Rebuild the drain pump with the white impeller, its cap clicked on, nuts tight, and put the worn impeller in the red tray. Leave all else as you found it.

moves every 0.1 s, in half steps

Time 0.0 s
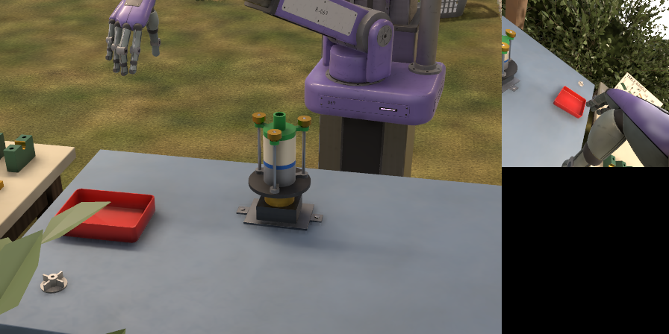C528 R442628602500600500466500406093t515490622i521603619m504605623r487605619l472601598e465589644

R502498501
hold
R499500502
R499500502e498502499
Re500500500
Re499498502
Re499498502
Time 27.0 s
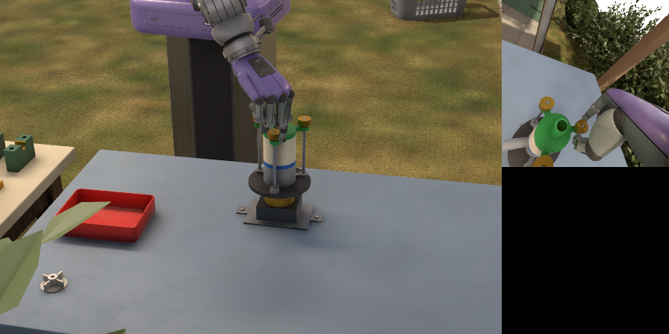C528 R504640544500600502557502418010t515527622i515567623m506535585r492531577l482532568e480589588

R499494502494576500500t500505500
R498494501496536501500t500503499
Rt501510496i501489498m500499497r500499497l501499498
R498498501500498500500t502517493i503481495m500498496r500499496l501499496
R499498502498490499500t501510497i502488498m500498496r500499496l502499496
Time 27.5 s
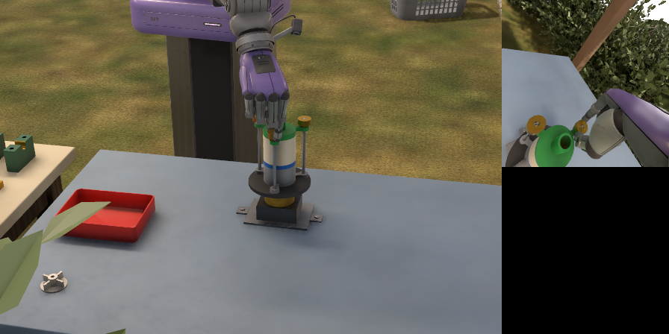C528 R504640544500600500526500403005t515531621i515565623m506535584r491531576l482532568e486589594

R499496502498478499500t501507498i501491498m501498496r500499496l502500496
R499498502500442500500m501498496r500499496l502500496
R498498501502406501500m500499496r500499496l501499496
R498498501500386500500t501509497i502490498m500499496r500499496l500499496
R498496501501382498500t500511496i502488497m500499496r500499496l500499496
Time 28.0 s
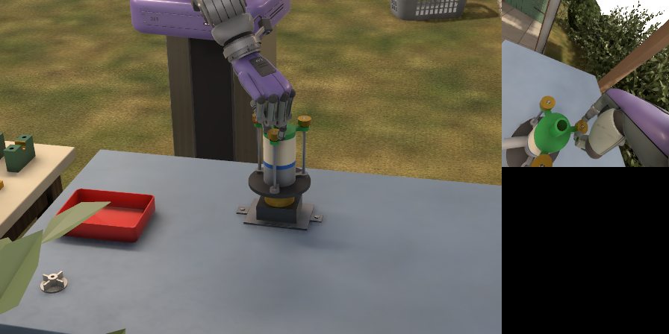C528 R505640544499600500575501434003t516531621i515565623m507533579r492529571l484531562e477589584

R498496501501382498500t500513496i502485497m500499496r500499496
R498496501501380498500t500514495i502483496m500499496r500499496l501500498
R498496501502380499500t500516494i503481495m500499496r500500496l500501498
R498496501502382499500t500517493i503480494m500500497r500500496
R498496501502382501500m500500497
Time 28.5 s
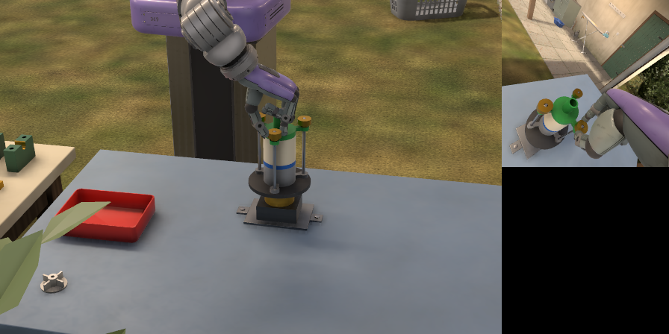C528 R505640544500600499595500532002t516531621i515564622m507532573r492528566l483531557e476589557

R498496501502390501500t500513495i502485496
R499496502502432501500t501504499i501495499m500500501r500500501
R499496504502488501500t500499500i500500501
R497496503502548501500
R497498503502592501500t500499500i500501500
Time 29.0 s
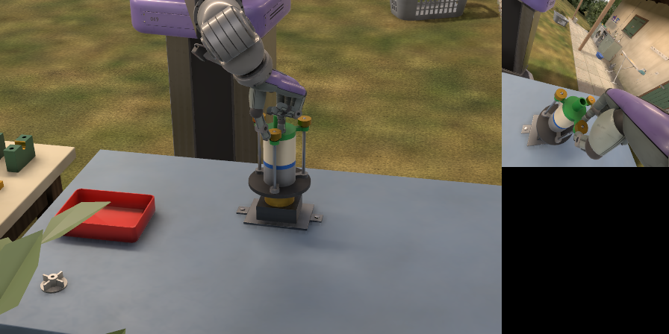C528 R505640544500600500578500563004t516530621i515566623m507532573r492528566l483531557e481589548

R497498503500614500500
R499498502500618500500t501497500i500502500
R499496502500620500500t500496500i499504500
R499498502498620499500t500497500
R499498504498618501500t499498500m500501507r500501504l500499505
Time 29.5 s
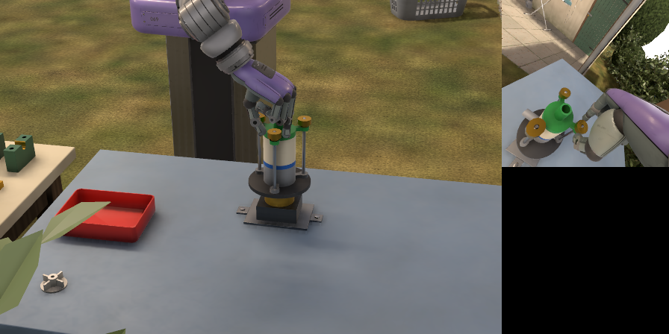C528 R504640544500600501595501467010t516526621i515570623m507532573r492528567l483531557e473589573

R499498504498620501500t499501501i501495500m499504514r499503511l499501514
R499496502498618501500t499504500i501492499
R499496502496612501500t499504500
R499494502496578501500t500504500i500499500r500501502
R499496502496538499500t500501500i500502500
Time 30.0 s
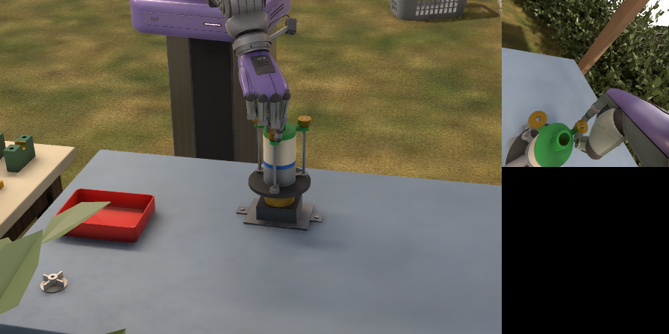C528 R504640544500600501530501405007t515529622i515566623m506536587r491531578l482532570e485589593

Rt501506498i501494499m500500499r500499498l500501500
R499498502498498501500t502513495i502486497m501498496r500499496l501500497
R499498502499490502500t502519493i503480495l502499496
R499498502500478500500t501512496i501489497m500498496r500499496l502499496
R499498502500442500500t501506498i501494499m500498496r500499496l502500496
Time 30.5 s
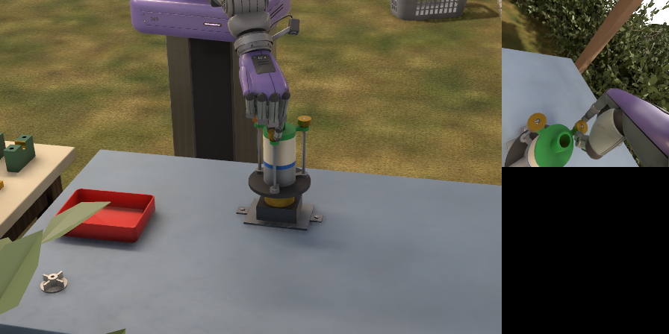C528 R504640544500600500532500405003t515531621i516564622m507534583r491531575l483531566e485589593

R499498502500406500500m500498496r500499496l501499496
R498496501501386498500t501507498i501492499m500499496r500499496l501499496
R498496501501382498500t501509497i502489498m500499496r500499496l500499496
R499498502501382498500t501512496i502487497m500499496r500499496
R499498502500380500500t501514495i502485496m500499496r500499496l500500498
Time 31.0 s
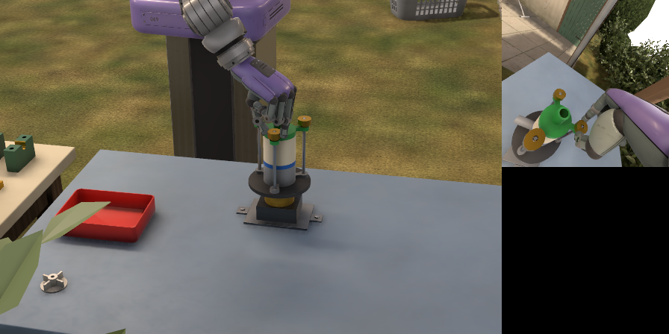C528 R505640544500600500595500470003t515531621i516565623m507532577r492529570l483530560e473589574

R497498503502380501500t502516495i503484496m500499496r500499496l501501498
R497496503502382501500t502518494i503482495r500500496
R498496501502382501500m500500497r500500496l500501498
R499496502502390501500t503518493i502480494
R499496504502428501500t504518493m500501498r500500497
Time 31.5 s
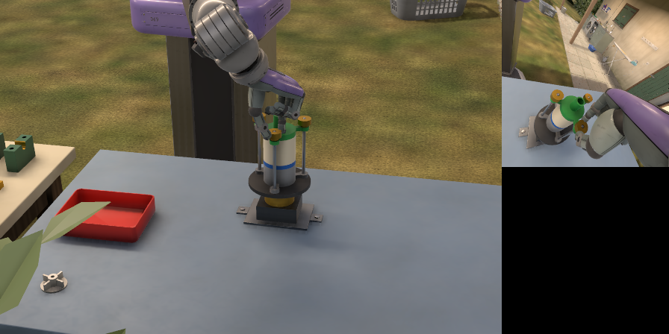C528 R505640544500600499575500566001t514532621i515565622m507531572r492528565l483531556e482589548

hold
R497498503t502515495i502484496m500501498r500500498
Rt502513496i502486497
Rt502515495i502484496
R497498503500504500500t501508497i501491498r500500499
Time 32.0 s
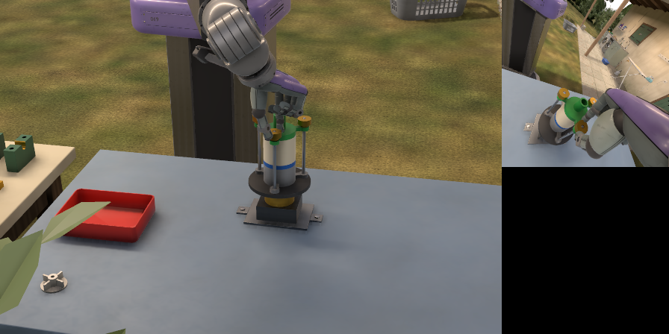C528 R505640544500600500566500575002t514531621i515565623m507533570r492528564l483531556e484589545

R497498503500510500500t501500500i500499500m500500501r500500501
R497498503500536500500t500499500i500501500r500500501
R498498501499576502500r499500500
R499498504499606502500t500499500i500501500r500500499
R499498504498618499500
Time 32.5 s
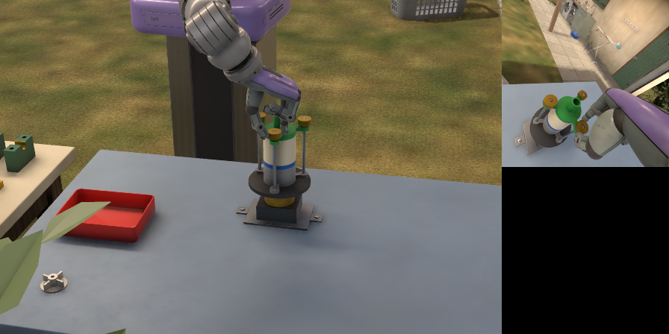C528 R504640544499600501596501529006t514529622i515567623m507533571r492528565l483531556e477589554

R499498502498620499500t501498500i500502500
R499496502498620499500i500501500
R499496502498620499500
R497498503496618499500t500497500i500502500m500501507r500500503l500500506
R497498503496620501500t500503501i500496500m499504516r499503513l499501515
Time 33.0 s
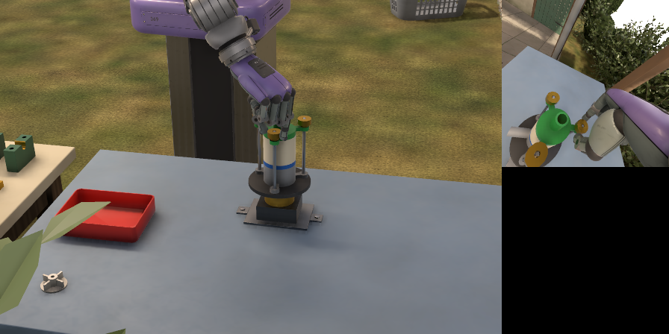C528 R504640544500600502573501432009t515527621i515569623m507533575r492528567l483531559e475589581

R499496504498620501500
R502494501496596501500
R500494500496558501500t500502499i500497500l500501503
Rt501509497i501491499m500499498r500499497l501500499
Rt502517493i502484496m501498496r500499496l502499496
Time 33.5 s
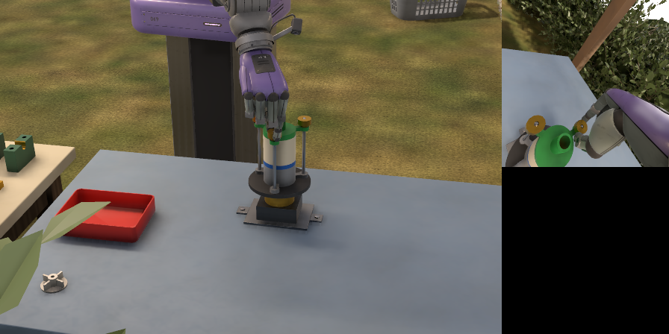C528 R504640544500600501525501403006t515530622i515565623m506536586r491531577l482532569e486589594

R499498502498494499500t502511496i502490498m501498496r500499496
R499498502498486499500t502508497i501493499m501498496r500499496l502499496
R499498502500460500500m500498496r500499496l501499496
R499498502500422500500m500498496r500499496l501499496
R499498502500394500500m500499496r500499496l501499496
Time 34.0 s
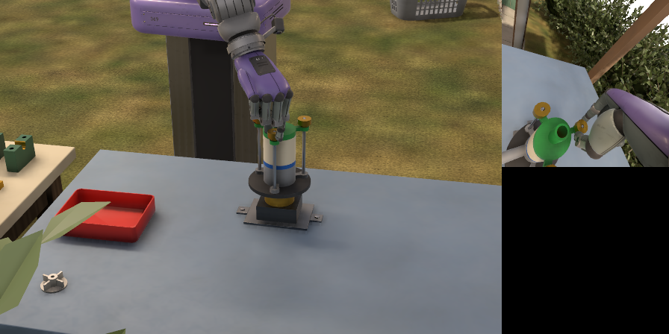C528 R504640544499600500560500420004t515531621i515566623m507533579r492529572l483530562e481589590

R499496502501384498500t501510497i502490498m500499496r500499496l501500497
R499496502501382498500t501512496i502487497m500499496r500499496
R499496502501380498500t501514496i502485497m500499496r500499496l500501498
R498496501500380500500t500516494i502484496m500499496r500499496
R498498501500380500500t501518493i503483495r500500496l500501498
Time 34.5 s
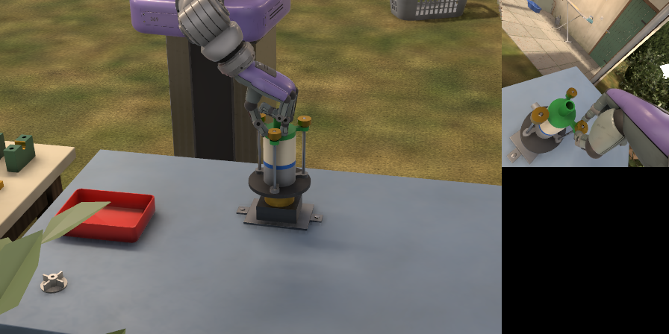C528 R505640544500600499599500511002t516531621i515564623m507532573r492528567l483530558e473589565

R498498501502380501500t501518493i503481495m500500497
R498496501502382501500r500500497
R499496502502410501500t500509497i501490498m500500499r500500499
R499496502502460501500t500499500i500499500m500500501r500500501l500500501
R499498504501520502500i500501500m500500502
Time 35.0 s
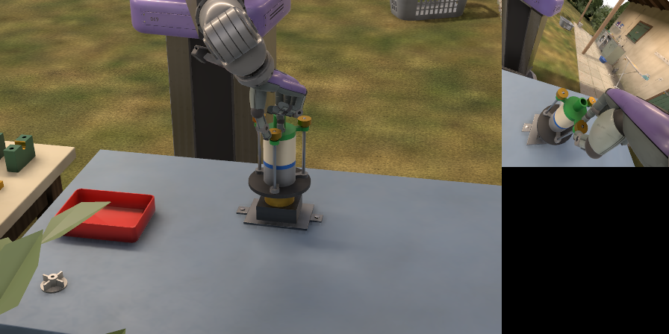C528 R505639543501600500569499572003t517530621i515566623m507532572r492528566l483531557e483589546

R497498503501574502500t499499500
R497498503499606502500t500499500
R499498504500618500500i500501500
R499498502498620499500t500498500i500502500
R498498501498618499500t500498500i500502500
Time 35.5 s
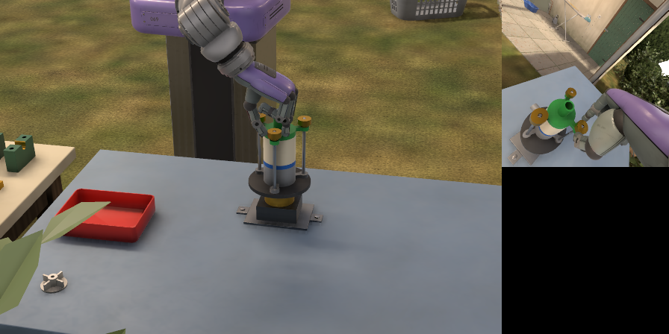C528 R505640544500600501599500488007t516528621i515568623m507532573r492528567l483531558e473589565

R497498503498620501500i500501500
R499498504498622501500t500497500i500501500m500500504r500500503l500499504
R499496504498620501500t499503501i500496500m499505514r499503511l499502513
R499496502498618501500
R499496502496596501500t499504500
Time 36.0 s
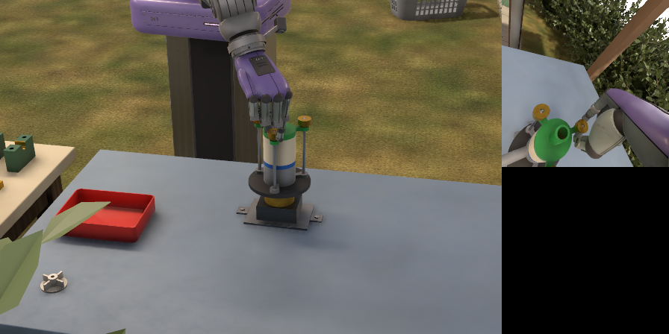C528 R504640544500600502540502408007t515529622i515567623m506536586r491531577l482532569e482589590

R499496502494556500500l500501503
R499496502t501509497i501490499m500499498r500499498l501500499
Rt502516494i502483496m500498496r501499496l501499496
R499498502500494500500t502520492i503480494l502499496
R499496502500486500500m500498496r500499496l502499496
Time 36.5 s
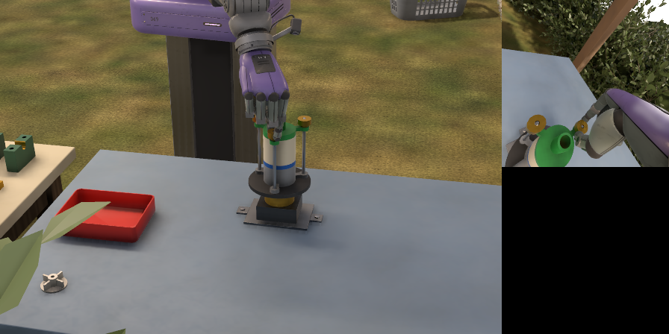C528 R505640544500600500528500404003t515531621i515564622m506535583r492531575l483531566e486589594

R498496501500460500500t502521492i503479494m501498496r500499496l501500496
R498498501500422500500m501498496r500499496l501499496
R499496502500394500500m500499496r500499496l501499496
R499496502500384500500t503519493i504478494m500499496r500499496l501500496
R499496502501382498500m500499496r500499496l500500497
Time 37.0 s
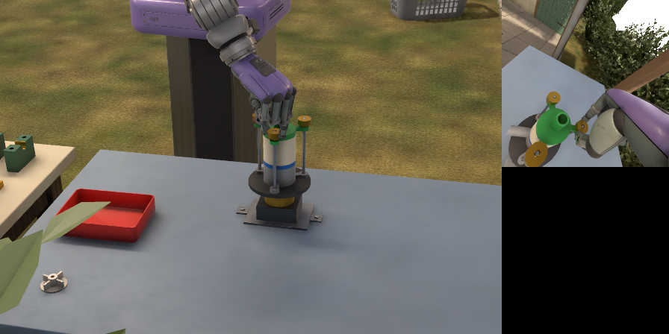C528 R504640544499600500587501450002t515532621i516565623m507533577r492529570l484531560e476589582

R498496501501380498500m500499496r500499496l500500498
R498496501501380498500m500499496r500499496l500500498
R497498503502382501500
R499498504502384501500t504520492m500500497r500500497
R497496503502382501500
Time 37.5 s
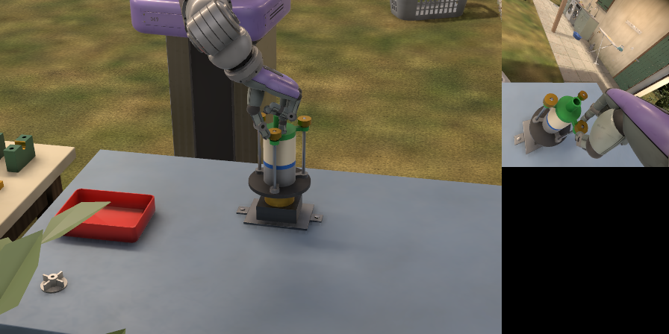C528 R505640544500600499586500551001t514532621i517564623m507532572r492528566l484531557e477589554

R497496503502406499500t505519493i501480494m500501498r500501497
R497496503502452501500
R497496503
hold
Rt504520492m500500499
Rt503516494i502484496
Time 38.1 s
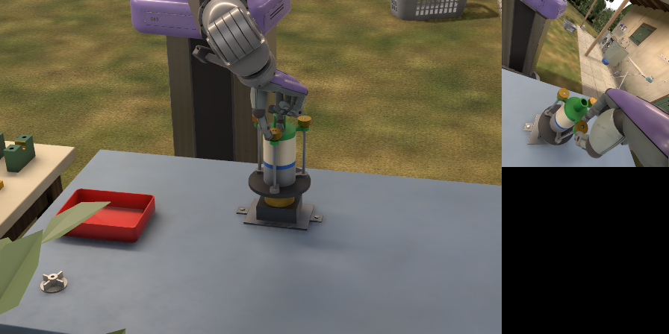C528 R505639544500600500566500575002t515532622i515564622m507532570r492529565l484531556e484589545

R497498503500506500500t501505498i501495499m500500499r500500499
R497498503500518500500t500499500i500501500m500500501r500500501l500500501
R497498503500556500500m500500501r499500500l500500501
R499498504498594499500t501499500r500500499l500500499
R499496504498616499500i499500500r500500499l500500499
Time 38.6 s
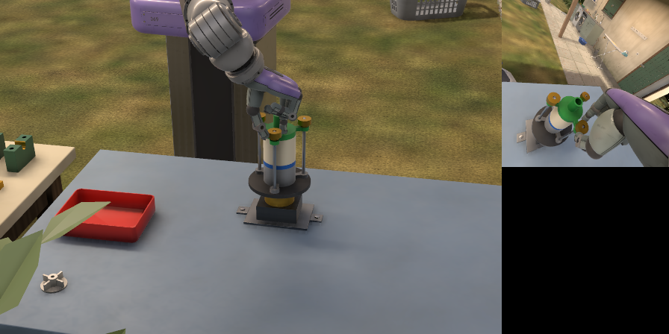C528 R504640544500600500588500548005t514530622i515567623m507533571r492528565l483531556e478589552

R499496502500620500500t501497500i500502500
R498496501500620500500t501494500i500505500m500501503r500500503l500500502
R499498502498620499500t500495500m500502506l500500509
R499496502496620499500i500502500m500502508r499502509l500499509
R499496502496620499500t500503500i500495499m499503513r499503511l499502513
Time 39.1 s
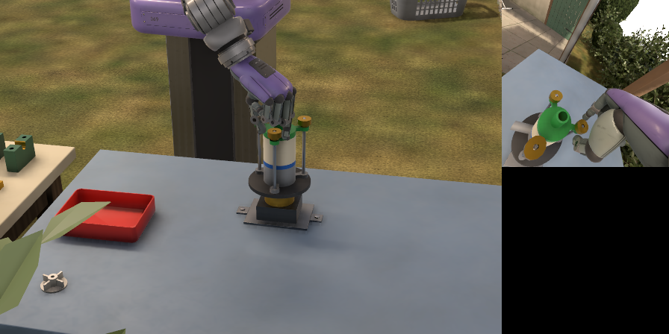C528 R504640544500600502580501440014t515524622i515571623m507534578r492529572l483530563e475589579

R499496502496622501500t500505500i500492499l499502509
R499496502496614501500i500495499
R499494502496578499500t500504500i500504500
R499494502496538499500t500504500
R499496502t500499500i500503501
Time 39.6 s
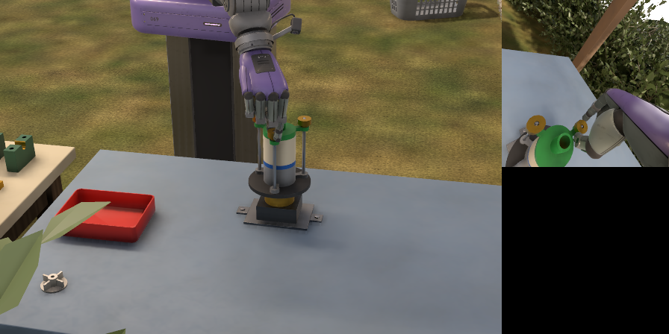C528 R504639544500600500525500403009t515529622i515570623m506536587r491531579l482532570e486589594

R499498502498498499500t501507497i501493499m500499498r500499498l501500499
R499498502500490500500t502515494i502484497m501498496r500499496l502499496
R498498501500478500500t502520493i503480495m501498496
R498498501500442500500m500498496r500499496l502499496
R498498501500406500500m500498496r500499496l501499496
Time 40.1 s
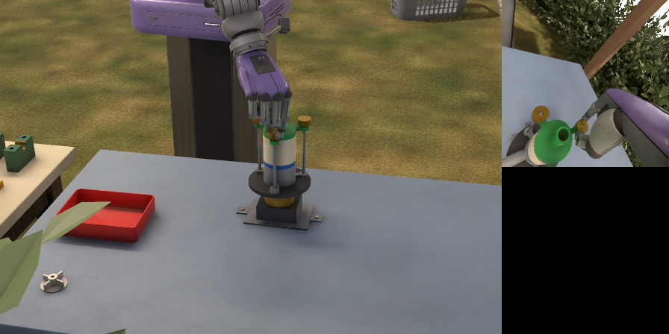C528 R504640544500600500551501414003t515532621i516566622m507534582r491530575l483531566e483589592

R500496500500386500500i502482495m500498496r500499496l501499496
R500496500501380498500m500499496r500499496l501499496
R500496500501380498500m500499496r500499496l501500496
R499496502501380498500m500499496r500499496
R499496502501380498500t503518493m500499496r500499496
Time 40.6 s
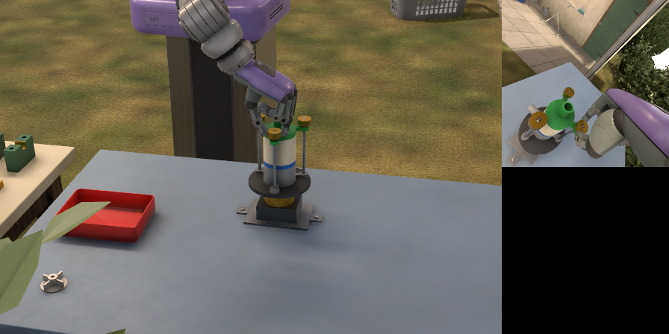C528 R504639544499600499600501500002t515532621i515566622m507532576r492529569l484530559e473589568

R499498502502380499500m500499496r500499496l500501498
R499498502502380499500
R499496502502390501500t502513495i502487497m500500498
R499496502502432501500t501505498i501496499m500500501r500500501l500500501
R499496504504488501500t500499500i500501500
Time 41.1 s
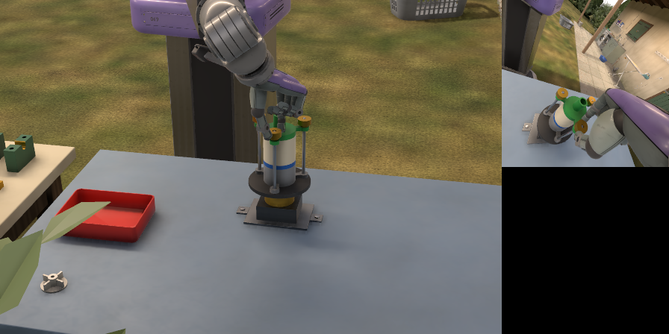C528 R505639543501600499568500573003t515531621i516566622m507532573r492528567l483531558e483589546

R497498505502550501500m500500502
R497498503501592502500i500501500
R499498504500614500500t500499500
R499496502500618500500
R499496504498620499500
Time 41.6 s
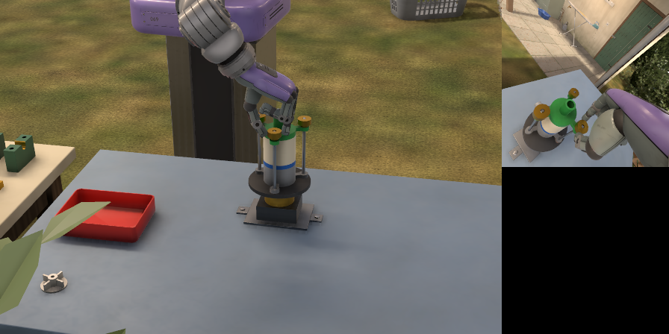C528 R504639544499600501600501497006t515529621i516568622m507532575r492528568l483531558e474589562

R499498504498620499500
R499498504498618499500m500500501r500500501l500500501
R499496502498618499500t500500501i499504501m499505512r499503510l499502512
R499496502498620501500t500501501i499505501
R499496502496612501500t501508498i500496499m500503508r500502506l499501509
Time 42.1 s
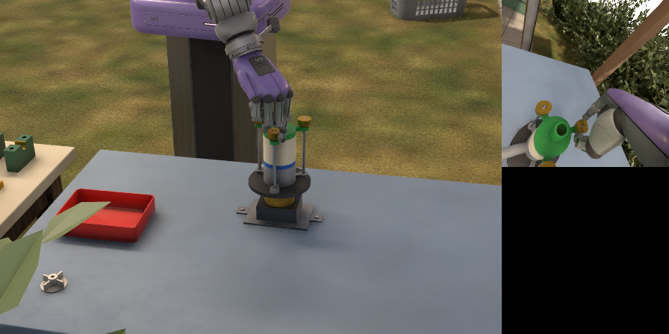C528 R504640544500600502557502418009t515529622i515571623m506535584r491530576l483532567e480589588

R499496502496576501500t502518495i502483497m500499498r500500497l500500499
R499496502496538501500t500499500i500496500m500500501r500501500l500500502
R500496500498510501500t501501500i500501500
R500496500500498500500t502510497i501494499m500501500r500500499l500500501
R499498502500490500500t503518493i502484496m500498496r500499496l501499497
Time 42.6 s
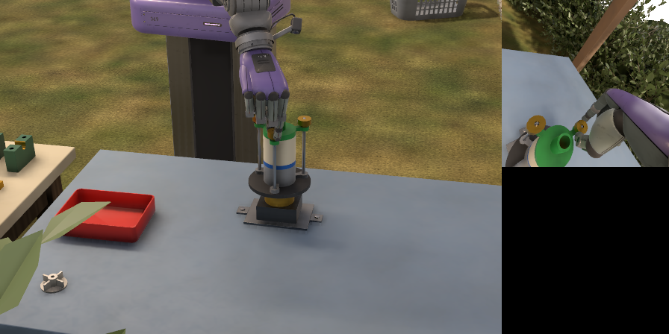C528 R504639544500600500527500404005t514531622i516566623m506536585r491531577l482532569e486589594

R499498502498478499500t502515495i501488497l502499496
R499498502500442500500i502489497m500498496r500499496l502500496
R498498501500406500500t502515495m500499496r500499496l502500496
R498498499500386500500t502516494i502485497m500499496r500499496l501499496
R500496500501382498500t502518493i502483496m500499496r500499496l501499496
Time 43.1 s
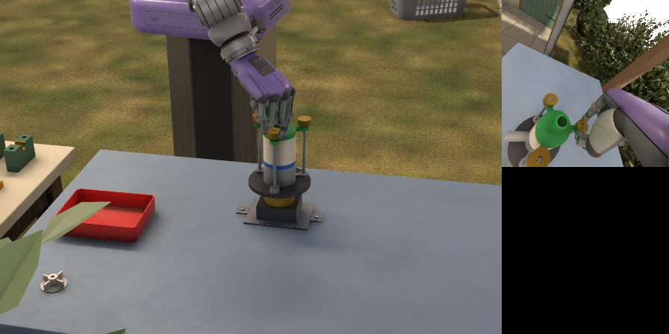C528 R504639544499600500581501442002t515533621i515566622m506533578r492530572l484530562e477589584

R500496500501380498500t502519492i502482495m500499496r500499496l500500496
R499498502501382498500i503482495m501499496r500499496
R499498502502382499500m501499496r500499496l500500498
R499496502502380501500m500499496r500500496l500501498
R499496502502382501500
